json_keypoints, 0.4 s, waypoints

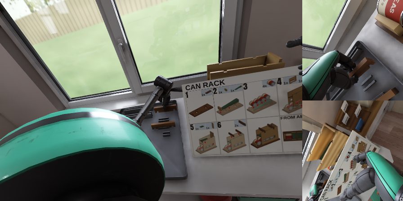R 619 216 341, -39 79 -47, 65 -12 -75, 96, tips 15 -12 123, 21 106 124, 4 106 125, -13 107 122, -28 104 102. L 403 613 78, -27 14 -95, -62 -78 7, 8, tips 15 -34 124, 24 -57 125, 6 -57 125, -10 -41 58, -21 -40 53. Base. Head 63 27. Camera 167 82 521, 26 80 -54, 86 -45 -25
{"right": {"points": [666.0, 120.9, 397.0, 581.4, 223.2, 384.5, 656.4, 208.7, 297.2], "thumb": [15.0, -12.1, 123.1], "index": [21.1, 105.7, 124.2], "middle": [4.0, 106.3, 125.3], "ring": [-12.5, 106.7, 121.6], "little": [-28.1, 104.4, 102.2]}, "left": {"points": [435.7, 596.3, 191.8, 394.2, 601.8, 78.5, 411.5, 623.4, 76.6], "thumb": [14.8, -34.0, 123.9], "index": [23.9, -56.8, 125.1], "middle": [6.4, -56.8, 125.0], "ring": [-9.8, -40.7, 57.7], "little": [-21.5, -40.4, 52.7]}, "base": [0.0, 0.0, 0.000], "head": [1.106, 0.463]}

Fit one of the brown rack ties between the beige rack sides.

{"right": {"points": [666.2, 120.7, 396.9, 581.6, 222.9, 384.4, 656.6, 208.5, 297.0], "thumb": [14.9, -12.0, 123.1]}, "left": {"points": [492.7, 588.5, 271.7, 456.2, 602.2, 157.8, 472.5, 613.6, 155.7], "thumb": [15.8, -43.2, 121.4], "index": [22.4, -52.8, 124.0], "middle": [5.5, -51.5, 123.1], "ring": [-9.9, -41.0, 57.0], "little": [-21.5, -41.4, 50.7]}, "base": [0.1, 0.0, 0.000]}
